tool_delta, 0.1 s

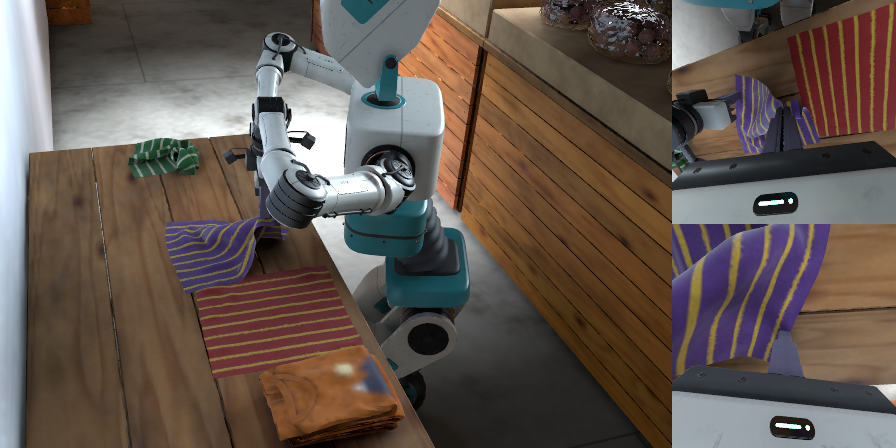R -124 1051 1655, -1 100 0, -11 0 99, 0. L -109 907 1483, -4 99 14, 18 14 -97, 2. Base. Camera 1864, 3 53 85, 100 -6 0

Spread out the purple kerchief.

R502507502500499499501 L500496504497500500501 B500500500
